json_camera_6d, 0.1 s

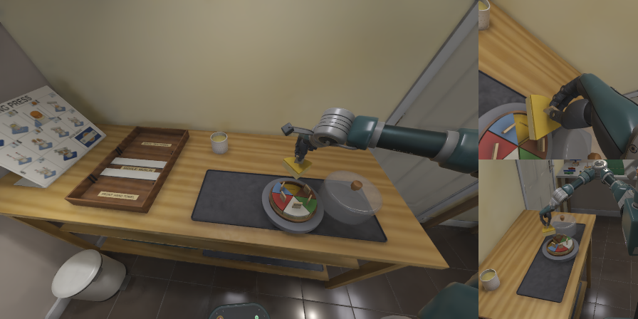R 225 -11 591, 1 71 70, 14 -70 70, 1, tips 15 39 125, 24 55 125, 6 54 126, -10 42 56, -22 41 51. Base. Camera 1599, 0 -70 -71
{"arm": {"position": [0.225, -0.011, 0.591], "rotation": [-0.990, -0.094, 0.103, 0.139, -0.697, 0.703], "gripper": 0.001, "thumb": [0.015, 0.039, 0.125], "index": [0.024, 0.055, 0.125], "middle": [0.006, 0.054, 0.126], "ring": [-0.010, 0.042, 0.056], "little": [-0.022, 0.041, 0.051]}, "base": [0.000, 0.000, 0.000]}

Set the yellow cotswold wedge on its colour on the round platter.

{"arm": {"position": [0.229, 0.017, 0.622], "rotation": [-0.995, -0.058, 0.078, 0.096, -0.700, 0.707], "gripper": 0.000, "thumb": [0.016, 0.055, 0.119], "index": [0.022, 0.048, 0.123], "middle": [0.006, 0.046, 0.122], "ring": [-0.010, 0.042, 0.056], "little": [-0.021, 0.041, 0.051]}, "base": [0.000, 0.000, 0.000]}
